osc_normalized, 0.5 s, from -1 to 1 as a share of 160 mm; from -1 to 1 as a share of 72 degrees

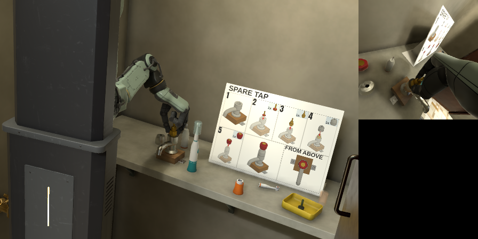R 477 -126 117, 1 0 -100, 17 -99 0, 9, tips 20 36 148, 21 74 150, 9 54 76, -13 51 68. Camera -1039 -495 758, 91 21 -36, 27 -96 11

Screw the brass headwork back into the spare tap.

[-0.005, 0.005, 0.004, 0.003, -0.001, -0.288, 1.00, 0.000, 0.000, 0.000, 0.000, 0.000, 0.000, 0.000, 0.000, 0.000, 0.000, 0.000, 0.000]
